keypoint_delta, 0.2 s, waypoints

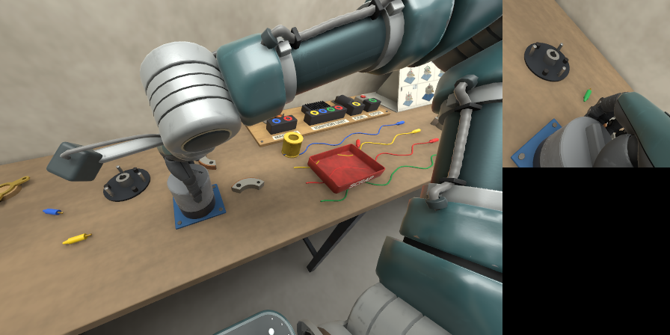R -128 265 225, 0 100 1, -62 0 79, 72, tips 16 4 125, 21 90 125, 4 91 125, -12 86 122, -28 88 109. Base. Head -20 45. Camera 353, 0 71 71, 100 0 0

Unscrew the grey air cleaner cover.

R503500501512500537486501459t500541493i499478499m500488499r501496500l501500500 B500500500
